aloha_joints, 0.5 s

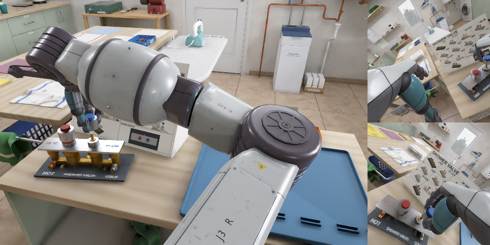R joints 131 27 -77 109 63 -92 70, 742 57 166, 0 -1 -100, 99 13 0, 27, tips 22 34 153, 34 81 154, 9 82 154. L joints 133 67 -57 113 81 -98 42, 674 349 314, 0 0 -100, -100 0 0, 119, tips 21 14 152, 30 -130 154, 6 -130 154. Torso joints 271. Camera 165 -341 547, 84 19 -51, 22 -98 -1
[2.318, 1.163, -0.999, 1.974, 1.409, -1.715, 0.740, 1.00, 0.021, 0.014, 0.152, 0.030, -0.130, 0.154, 0.006, -0.130, 0.154, 2.291, 0.476, -1.341, 1.895, 1.101, -1.608, 1.230, 0.23, 0.022, 0.034, 0.153, 0.034, 0.081, 0.154, 0.009, 0.082, 0.154, 0.271]

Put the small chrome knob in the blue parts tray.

[2.311, 1.167, -1.001, 1.977, 1.408, -1.709, 0.740, 1.00, 0.021, 0.014, 0.152, 0.030, -0.130, 0.154, 0.006, -0.130, 0.154, 2.256, 0.693, -1.320, 2.009, 1.124, -1.564, 1.157, 0.10, 0.024, 0.061, 0.144, 0.032, 0.068, 0.150, 0.008, 0.068, 0.148, 0.274]
